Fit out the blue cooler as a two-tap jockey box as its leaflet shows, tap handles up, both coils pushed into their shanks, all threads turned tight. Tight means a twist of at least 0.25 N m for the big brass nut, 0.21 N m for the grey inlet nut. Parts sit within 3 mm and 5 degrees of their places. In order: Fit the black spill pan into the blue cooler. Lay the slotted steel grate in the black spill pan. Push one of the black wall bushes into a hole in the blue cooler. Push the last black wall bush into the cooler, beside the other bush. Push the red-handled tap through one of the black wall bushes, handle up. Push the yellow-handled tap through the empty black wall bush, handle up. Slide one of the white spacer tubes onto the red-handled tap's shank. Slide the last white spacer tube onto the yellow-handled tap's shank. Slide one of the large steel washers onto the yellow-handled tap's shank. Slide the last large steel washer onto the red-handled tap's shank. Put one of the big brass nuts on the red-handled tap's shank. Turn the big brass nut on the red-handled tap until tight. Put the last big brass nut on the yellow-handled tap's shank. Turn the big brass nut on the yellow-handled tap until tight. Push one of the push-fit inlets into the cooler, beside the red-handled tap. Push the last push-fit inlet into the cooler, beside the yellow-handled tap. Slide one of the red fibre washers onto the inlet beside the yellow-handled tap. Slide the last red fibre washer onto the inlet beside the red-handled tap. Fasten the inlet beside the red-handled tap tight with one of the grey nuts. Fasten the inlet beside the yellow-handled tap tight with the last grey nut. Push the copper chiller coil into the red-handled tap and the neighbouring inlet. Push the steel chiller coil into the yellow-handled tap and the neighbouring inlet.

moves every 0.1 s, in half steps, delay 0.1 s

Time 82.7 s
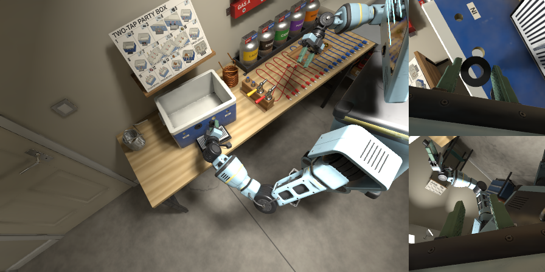C562 R595688434449544426575565487042e700664470 L481727386504536593442577473048e533723282

L521536540
L505522537
L500508524500502500500
hold
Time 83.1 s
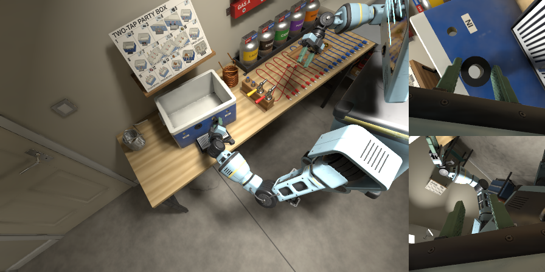C562 R595688434449544426575565488042e700664470 L483733394505536593442577474048e534725288

hold
hold
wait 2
L497500501
L495500502498500499500
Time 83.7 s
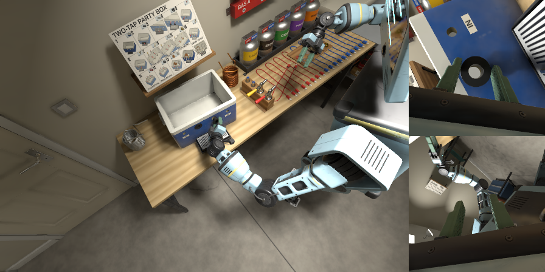C562 R595688434449544426575565487042e700664470 L483733394505536593441577474048e534725288

L494498504
L495500506
L497500507
L496500509
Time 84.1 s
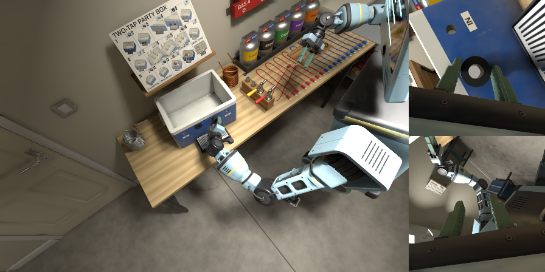C562 R595688434449544426575565487042e700664470 L482732395505536593442577473048e533725289

L496500509
L496500509
L494500508
L496500509
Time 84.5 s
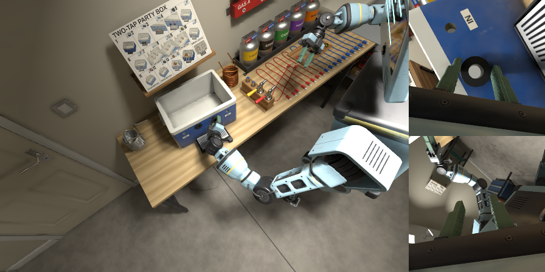C562 R595688434449544426575565487042e700664470 L481732397505536593442577473048e532724291

L496500509
L496500509
L495500506
L498500504
